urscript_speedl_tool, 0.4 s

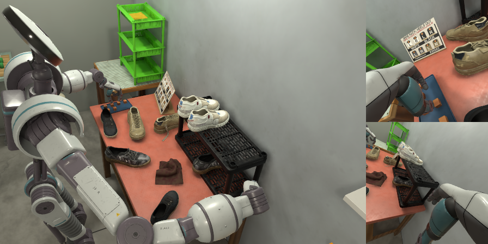R 347 1096 886, 5 98 17, 30 -18 94, 119, tips 21 -12 152, 30 128 154, 6 128 155. L -410 1311 1942, 0 100 0, -85 0 -52, 20, tips 21 -30 153, 23 -86 154, 8 -54 93. Base. Camera 1399, 4 61 79, 100 -7 0

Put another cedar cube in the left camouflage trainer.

speedl(in_tool([0.000, 0.000, 0.000, 0.00, 0.00, 0.00]), a=5) # right
rq_move(0) # right
set_thumb([0.000, 0.000, 0.000]) # right
set_index([0.000, 0.000, 0.000]) # right
set_middle([0.000, 0.000, 0.000]) # right
speedl(in_tool([-0.001, 0.006, 0.118, 0.00, 0.00, 0.00]), a=5) # left
rq_move(221) # left
set_thumb([0.000, -0.013, 0.000]) # left
set_index([0.000, 0.005, 0.000]) # left
set_middle([0.000, 0.000, 0.000]) # left
set_base([0.000, 0.000, 0.000])
